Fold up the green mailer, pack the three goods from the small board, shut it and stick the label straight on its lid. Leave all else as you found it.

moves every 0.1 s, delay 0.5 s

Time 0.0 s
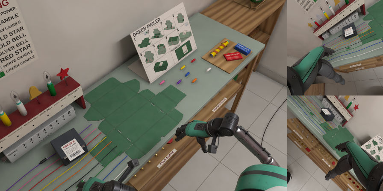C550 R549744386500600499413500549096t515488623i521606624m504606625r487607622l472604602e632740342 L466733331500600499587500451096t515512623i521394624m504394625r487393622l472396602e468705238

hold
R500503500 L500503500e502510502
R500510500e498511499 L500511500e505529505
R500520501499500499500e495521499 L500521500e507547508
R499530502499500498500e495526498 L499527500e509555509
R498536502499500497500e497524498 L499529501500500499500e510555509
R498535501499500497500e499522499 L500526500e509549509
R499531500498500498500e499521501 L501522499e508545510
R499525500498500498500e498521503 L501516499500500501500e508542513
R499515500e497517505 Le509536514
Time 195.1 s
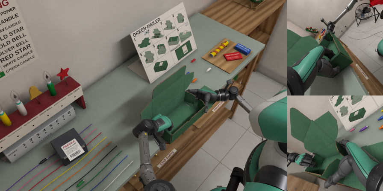C550 R563775462430508429429503570096t515471614i521623613m504620616r488620614l473612597e661774410 L526777421503598521423516439019t515471623i522436625m505438626r490456557l478458551e514710320

L499501501t500505502i501504500m501506499r500504509l500503509
L499501500
L498501499m501506499
L497503499i501504500m500501500r500500504
Li500504500m500500499
L498504499t500494499i500502499m499504498l501500500
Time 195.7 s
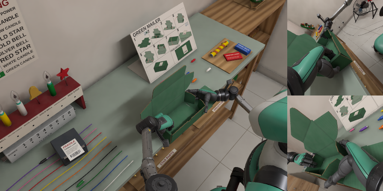C550 R563775462430508429429503570096t515471614i521623613m504620616r488620614l474611598e661774410 L526777421499599517423510437019t515471623i522436625m505438626r490456557l478458551e514706322

L498504499501501498500t501483496i498507497m499509496r500499500l501499498
L497503499504501495500t503471490i498513494m499515493r500499498
L496503498506502491500t504468486i497517493m499518490r500500497l501500497
Rt501500500 L495502497507502490500m499517491r500500497l501500497
L495502497508502489500i497517493m499518490
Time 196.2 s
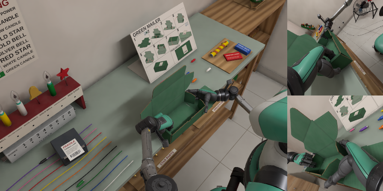C550 R563775462430508429429503570096t515471614i521623613m504620616r488620614l474611598e661774410 L526776421499598518423510437021t515476624i524440626m506441626r490460564l478461560e514706321

L496502498508501489500t503472488m499518490r500499497l500500498
L496501498508501489500l500500498
Rl498502498 L496501498508501489500t503473488i497514494m502516492l500500498
L496501498508502489500i496515494m502517491r500499497l500499498
Rt499500500 L496500498508502489500
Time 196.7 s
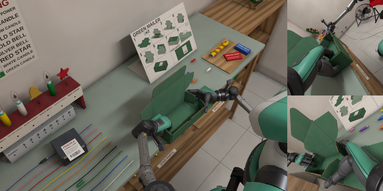C550 R563775462430508429429503570096t515471614i521623613m504620616r488620614l474611598e661774410 L525776421508596525423522441008t516466622i523442625m506443625r490459561l479461557e514712319

L496500499507501492500i496517492m501518489l500499498
L497500499
hold
L498500499501501497500t503474488i498518493r500499499l500499499
hold
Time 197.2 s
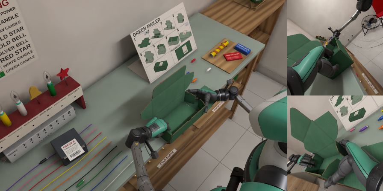C550 R563775462430508429429503570096t515471613i521623613m504620616r488620614l474611598e661774410 L525776420525589538427543447004t515463622i524443625m504445625r490458558l479460554e515722316

hold
L498500500498500501500t502477490i499515494m500516490
L499501501494499505500t501482493i499513495m500514492
L500501502492498508500t501486495i499511496m500513493
Rt501500500 L500502502492498509500t500489497i499509497m500512494
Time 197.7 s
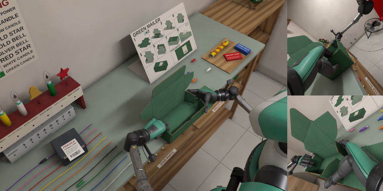C550 R563775462430508429429502570096t515471613i521623613m504620616r488620614l474611598e661774410 L525776420530586542429549450004t515463622i522443624m505445625r490457556l478459552e516724315

L500503502492498509500t500490497m502511494
L500504502492498509500t499491498i499508498
L499507501494499506500t499492498i499507498m500510495
L499509501t499492498
L498512500i499506498
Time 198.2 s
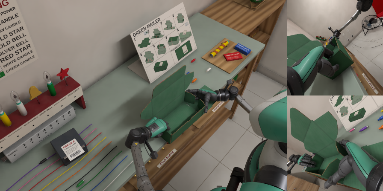C550 R563775462430508429429502570096t514471613i521623613m504620616r488620614l474611598e661774410 L525776420522591536426540446004t515463622i523443624m503445625r490457556l478458551e515720316

L499514500t499493498m499509496
L499514500t501492497i498505498m499507497
hold
hold
hold
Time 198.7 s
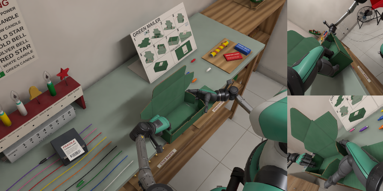C550 R563775462430508429429502570096t515471613i521623613m504620616r488620614l473611598e661774410 L525776421511596527423525441004t516464623i524444625m507446625r490457556l478458551e514714318

hold
hold
L499513500497500501500t500495499i500503499m500504498
L499514500496499503500t500499500i500501500m500501500
L499514500494499504500t500501500i500499500m500499500
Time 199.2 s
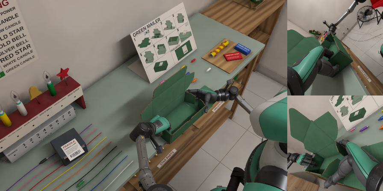C550 R563775462431508428428502570096t515471613i521623613m504620616r488620614l473611598e661774410 L525777421510596528423525441005t516464622i523444625m506446625r490456555l478458551e514714318

L499513499493499505500t500502500i500499500m500499500
Rm500503498r500502498l498509492 L499513499492499505500t500502500i500498500m500498500
Rr500504497 L498513499492499505500t500503500i500498500m500498500
Rl498509491 L498513498492499505500t500502500i499497499m500498499
Rr500502499l498505495 L498514498493499505500t500499500
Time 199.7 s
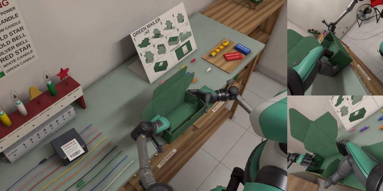C550 R563775462431508428428502570096t515471613i521623613m504620616r488620614l473611597e661774410 L525777421507596526423522440006t516465622i523443625m506445626r490456555l478458551e514713318

Rl499504496 L499514498494499503500
Rl499503497 Lm499500499r500499502
Rl499502497 Li500501501
L498513498497500499500r500499503
Lm500501501
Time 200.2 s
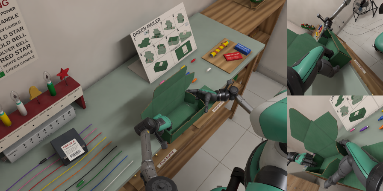C550 R563775461431508428428502570096t515471613i521623613m504623614r488624611l472619590e661774410 L524777420496598518422509437013t516468622i523439625m506440626r490457554l478458551e514707321

Ri500499501l499501499 Lt500499500
L498510499t500506501i501493500m501492501r500502505l500501501
Rl499501499 L499504499t499514502i501484500m501483500r499501506l501502505
Rl499501498 L500499500t499520502i501479500m500477499r499502509l501501504
Rl499501499 L501494502t499517501m500484499r499501513l501502504
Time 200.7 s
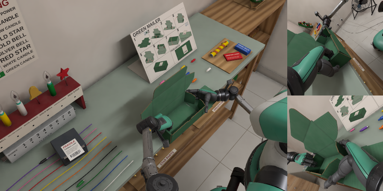C550 R563775462431508428428502570096t515471613i521623613m504623614r488624611l471620589e661774410 L524777420493599516423505437012t516466622i522439625m506440625r490456555l478458551e514705322

L502492503t500511500i500493500r500501511l501502503
Rl499500499 Lr500500505l501502503
Rl498501499 L501490500r500500499l500500502
Rl498500499 L501478500r500500498
Rl498500499 L505469503498499500500l500499501
Rt499500500 L511469509496497499500r500501499
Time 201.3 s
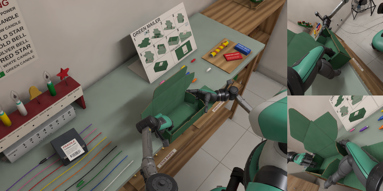C550 R563775462430508429429502570096t515471613i521622614m504623614r488624611l471620589e661774410 L524776420494599514423505437049t515483624i524419625m506419625r490458564l478460555e514704322

Rl497504496 L519480521493495497500l501500501
Ri500500499l497505495 L526496534490492495500r500501499
Rl498502499 L524518533490493496500r500500499
L515538522494496498500r500500499
Rl498499501 L506549510498498499500
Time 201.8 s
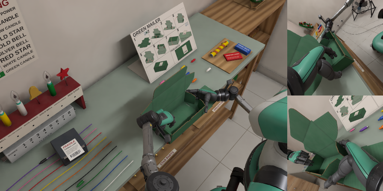C550 R563775462430508429429502570096t515471613i521622614m504623614r488624611l472618590e661774410 L526765420494599512423504436056t515488624i523418625m506417625r490459568l478461559e515696322

Ri500500501l498499501 L502550505
Rt501500500l498499501 L501542503
Rl497502498 L501534502
Rl497502499 L500522501
hold
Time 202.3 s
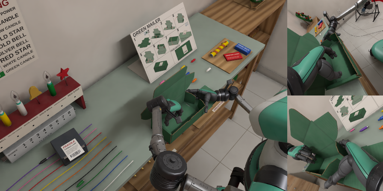C550 R563775462430507429429502570096t515471613i521622613m504623614r488624611l471621588e661774410 L536768432499600499430499429056t515488624i523418625m506417625r490459567l479461559e520698337

Lm500500501
Rl498497503 Li500498501
Rl498496504 Li500497501
Rt500497498i500503497m500503498r500503497l498499501 Lt500499501
R500504502t500496496i500505495m500504496r500504496l497502498 Li500496500
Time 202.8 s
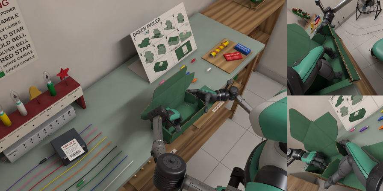C550 R563775462430508429429502570096t515471613i521623614m504623614r488624611l471622587e660774410 L537785433500600500430500428055t515489624i524419625m506417625r490460567l479461559e522708341

R500501502m500504497
R500499502i500502498l497502498
R502497504 Li499495500
R510497512l498501499
R519496521499501500500l500501499
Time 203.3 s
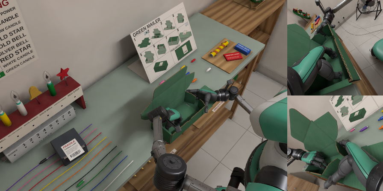C550 R563775462430508429428502570096t515470613i521623613m504624614r488624611l471620589e660774410 L537785433500600500430500428055t515489624i524420625m506418625r490460567l479461559e522708341

R525496525503501499500l501500499 Li499495500
R525495524508502498500l502500500
R522494519513502498500 Li500494501m500499501
R518493514517503497500 Lt499498500
R514494509519503497500
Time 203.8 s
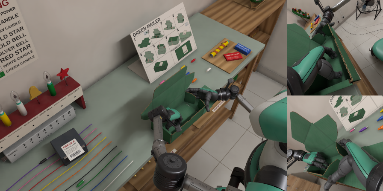C550 R566773464430506429429504570096t515467609i521627609m504628611r488628607l468623586e662773412 L537785433499600500430499428056t515489625i523419625m506418625r490460567l479461559e522707341

R512495506519503497500 Lm499499501
R512495505518504497500
R512495505518504496500
R511495504519503496500
R511495504519503497500 Lt498499500
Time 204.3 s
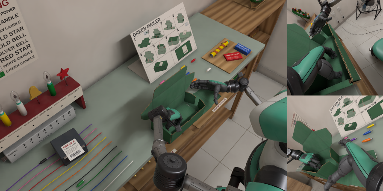C550 R577771473428519433431494572096t515467609i521627609m504628611r488628607l470623586e666771414 L537785433500600500430500428056t516489625i523418625m507418625r490460567l479461559e522707341

R511495503519503497500 Li501496500
R511495502518504497500
R510496502519503497500
R510497501519503497500 Lt498498500
R510497501518503496500e513494487
